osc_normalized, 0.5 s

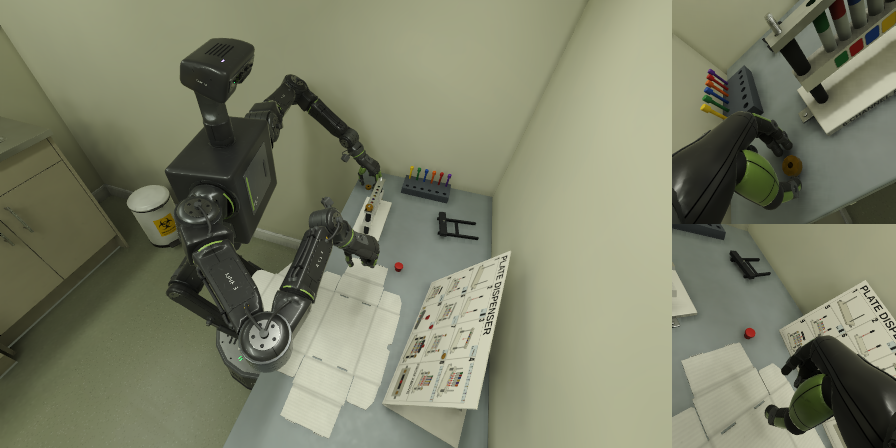R 414 -104 172, 0 0 -100, 94 33 0, 28, tips 15 17 124, 15 76 125, 6 43 74, -10 40 66, -21 39 59. L 399 437 27, 0 0 -100, -98 19 0, 36, tips 15 -21 124, 24 -73 125, 6 -72 125, -10 -40 66, -21 -39 59. Base. Camera 421 -660 897, -10 69 -72, 99 16 1

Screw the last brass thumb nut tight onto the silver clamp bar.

[0.000, 0.000, 0.000, 0.000, 0.000, 0.000, 0.43, 0.000, 0.000, 0.000, 0.000, 0.000, 0.000, 0.000, 0.000, 0.000, 0.000, 0.000, 0.000, 0.000, 0.000, 0.000, 0.003, 0.000, -0.058, 0.000, 0.000, 0.000, 0.57, 0.000, -0.025, 0.000, -0.001, 0.049, 0.000, 0.000, 0.048, 0.000, 0.000, 0.000, 0.000, 0.000, 0.000, 0.000, 0.000, 0.000, 0.000]
